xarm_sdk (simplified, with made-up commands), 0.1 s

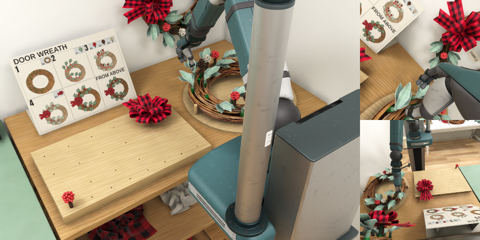R 677 -166 148, -1 -15 -99, 100 -8 1, 52, tips 16 13 125, 24 80 126, 7 81 126. Base. Camera -412 541 940, 66 -40 -64, -54 -84 -3
arm.set_servo_cartesian([676.6, -166.4, 147.6, 179.6, 8.4, 85.2])
arm.set_gripper_position(461)
arm.move_thumb(15.5, 13.3, 124.6)
arm.move_index(23.5, 80.2, 125.6)
arm.move_middle(6.8, 80.7, 125.6)
base.move(0.0, 0.0, 0.0)

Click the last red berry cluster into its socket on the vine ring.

arm.set_servo_cartesian([650.3, -108.5, 147.6, 180.1, 9.0, 90.8])
arm.set_gripper_position(462)
arm.move_thumb(15.3, 13.0, 124.9)
arm.move_index(23.4, 80.6, 125.6)
arm.move_middle(6.7, 81.0, 125.6)
